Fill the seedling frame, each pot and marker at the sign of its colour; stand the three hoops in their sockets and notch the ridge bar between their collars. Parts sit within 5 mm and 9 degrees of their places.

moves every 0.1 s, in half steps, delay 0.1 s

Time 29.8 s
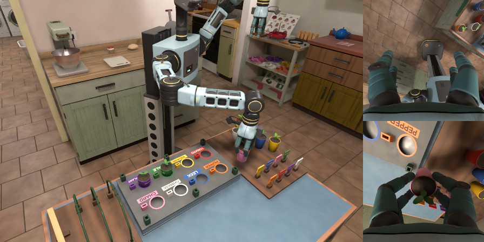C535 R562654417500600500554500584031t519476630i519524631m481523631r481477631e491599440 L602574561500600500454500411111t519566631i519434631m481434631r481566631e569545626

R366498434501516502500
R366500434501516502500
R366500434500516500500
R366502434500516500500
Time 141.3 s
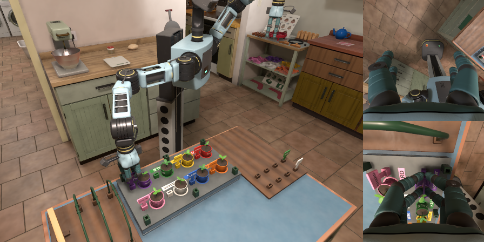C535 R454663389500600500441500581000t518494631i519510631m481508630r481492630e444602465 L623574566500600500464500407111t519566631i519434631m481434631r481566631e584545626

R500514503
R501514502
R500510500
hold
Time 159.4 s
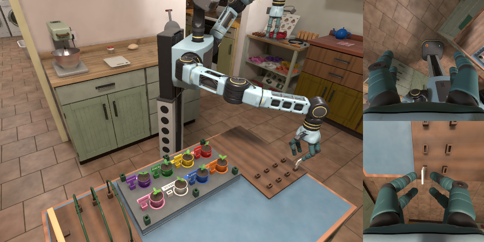C535 R629664422504600494444507583024t519480631i519520631m481520631r481480631e555605453 L623574566500600500464500407111t519566631i519434631m481434631r481566631e583545626

hold
hold
R497514502499502498500t500504500i500496500m500496500r500504500
R494530502498504497500
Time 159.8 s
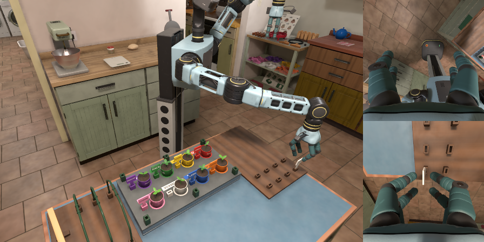C535 R629664422504600494444507583024t519480631i519520631m481520631r481480631e555605453 L623574566500600500464500407111t519566631i519434631m481434631r481566631e583545626

R494542505i500496500
R494544505t500504500i500496500m500496500r500504500
R493534507i500496500m500496500
R491522509t500504500i500496500r500504500
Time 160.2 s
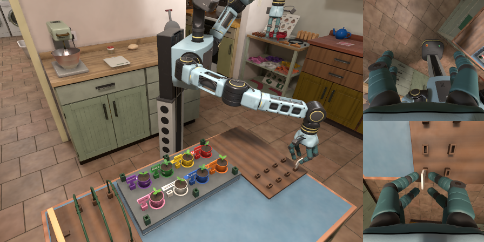C535 R629669422505600493446508584015t519484631i519516631m481516631r481484631e554607452 L623574566500600500464500407111t519566631i519434631m481434631r481566631e583545626

Rt500504500i500496500m500496500r500504500
Rt500504500i500496500m500496500
Rt500504500i500496500r500504500
Rt500504500i500496500m500496500r500504500
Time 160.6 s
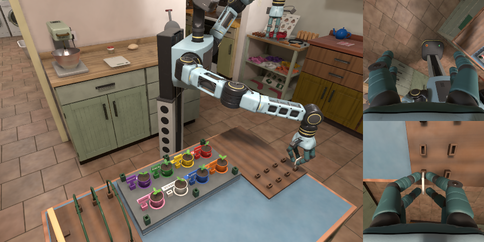C535 R628672423505600493446509584006t518489631i519511631m481512631r481488631e553608451 L623574566500600500464500407111t519566631i519434631m481434631r481566631e583545626

Rt500504500i500496500m500496500
Rt500499500i500501500r500504500
Rt500501499i500497499m500498499r500502499
Rt500506497i500491495m500492496r500508496
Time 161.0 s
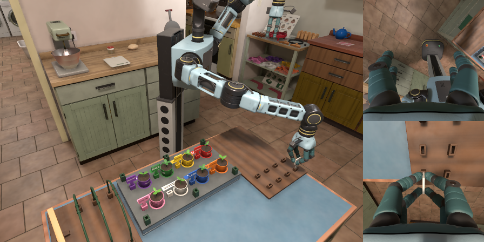C535 R628672423505600493446509584003t518491631i519510631m481509631r481491631e553608451 L623574566500600500464500407111t519566631i519434631m481434631r481566631e583545626

R496500501t500510496i500485493m500487494r500513494
Rt500507497i500489495m500490495r500510495
Rm500491496r500509496
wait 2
R494472502
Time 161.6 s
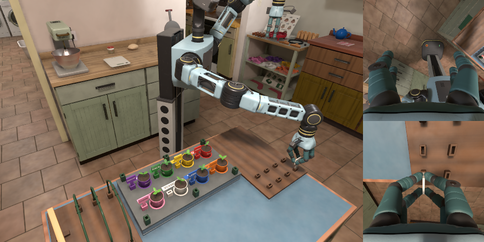C535 R628672423505600493446509584000t519493630i519508630m481508630r481492630e553609450 L623574566500600500464500407111t519566631i519434631m481434631r481566631e583545626

R484446499
R455428488
R418426478
R386436469501500502500t500507497i500488495m500489495r500511495
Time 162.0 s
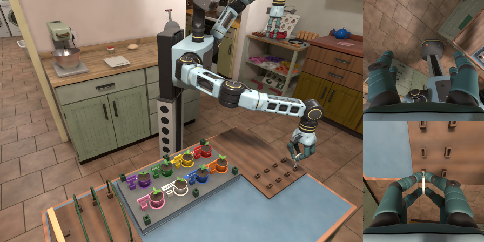C535 R625665422505600493446509584000t519493630i519508630m481508630r481492630e550606447 L623574566500600500464500407111t519566631i519434631m481434631r481566631e583545626

R368446464t500508497i500486494m500488494r500512494
R361456462t500509496i500485493m500486493r500514493
R359462461502500503500
R358466460
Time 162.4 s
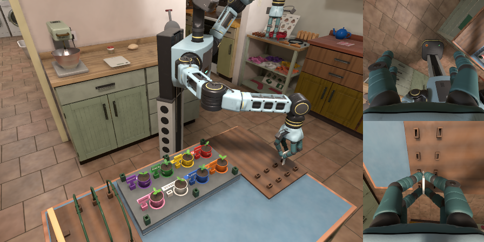C535 R606657416505600493446509584000t519493630i519508630m481507630r481492630e530602435 L623574566500600500464500407111t519566631i519434631m481434631r481566631e583545626

R358468460505500504500
R358470460
R358470460
R356472461
